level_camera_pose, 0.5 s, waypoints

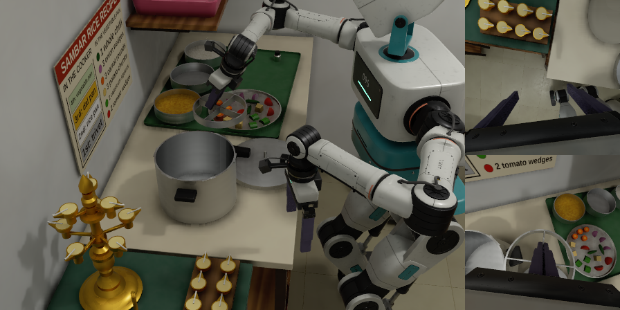R -92 995 1513, -38 88 27, 57 -1 82, 2. L 135 1031 1016, 0 100 0, -16 0 99, 128. Base. Camera 1190, -2 62 78, 100 3 0
R477749628462588527557499582002 L534758504500600500484500599128 B500500500

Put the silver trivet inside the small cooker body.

R461745582454588511523500597000
